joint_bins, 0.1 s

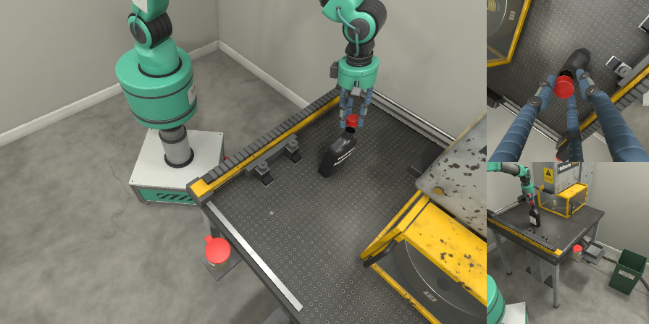R joints 30 18 24 72 0 51 -150, 777 -424 263, 21 -12 -97, -85 -51 -12, 44. Torso joints 161. Camera 466 -1053 878, -2 58 -82, 100 7 3

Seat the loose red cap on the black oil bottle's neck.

128 128 128 128 128 128 128 9 128
